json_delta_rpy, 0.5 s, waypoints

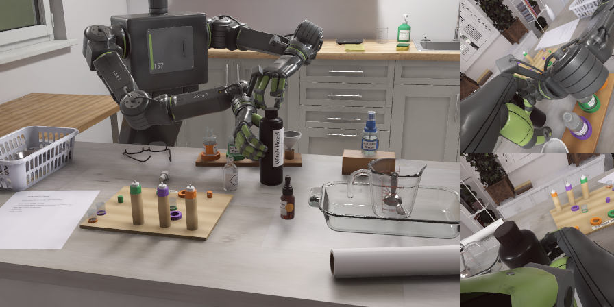R 694 -18 98, 82 28 -49, 32 -95 -1, 55, tips 15 12 124, 21 82 126, 4 83 126, -12 81 122, -28 78 109. L 578 60 166, 5 -20 -98, -23 95 -21, 46, tips 15 -16 124, 24 -77 125, 6 -78 125, -10 -41 66, -21 -39 60. Base. Camera 1732 -747 512, -81 48 -32, 52 86 -3

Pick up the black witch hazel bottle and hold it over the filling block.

{"right": {"position": {"x": 0.1, "y": -0.1, "z": 12.9}, "rotation": {"roll": -0.1, "pitch": 0.1, "yaw": 0.5}, "grip": 0.37, "thumb": {"thumb_x": 3.9, "thumb_y": 43.3, "thumb_z": -13.5}, "index": {"index_x": -0.1, "index_y": -22.8, "index_z": -4.0}, "middle": {"middle_x": 0.7, "middle_y": -12.8, "middle_z": -2.6}, "ring": {"ring_x": -0.1, "ring_y": -8.3, "ring_z": -1.3}, "little": {"little_x": 0.0, "little_y": 1.2, "little_z": 0.0}}, "left": {"position": {"x": 0.3, "y": 0.2, "z": -0.1}, "thumb": {"thumb_x": -0.1, "thumb_y": -0.8, "thumb_z": 0.2}, "index": {"index_x": 0.1, "index_y": -0.1, "index_z": 0.0}, "middle": {"middle_x": 0.0, "middle_y": 0.1, "middle_z": 0.0}, "ring": {"ring_x": -0.1, "ring_y": -0.3, "ring_z": 0.1}, "little": {"little_x": 0.4, "little_y": 0.8, "little_z": 0.0}}, "base": {"forward": 0.0, "left": -0.3, "turn_left": 0.0}}
